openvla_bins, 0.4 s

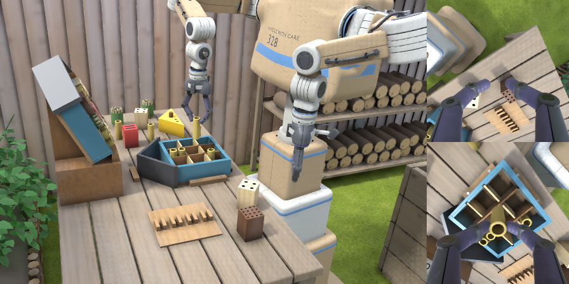R -57 -80 1396, -5 90 44, 91 22 -35, 20, tips 0 -18 145, 0 18 146. L 213 80 1054, -5 90 44, -17 42 -89, 22, tips 0 20 146, 0 -19 147. Base. Camera 715, 4 -90 -44

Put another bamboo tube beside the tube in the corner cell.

182 145 98 128 128 129 11 128 128 128 128 128 128 128 128 128 128 128 128 45 128 128 128 128 128 128 128 128 128
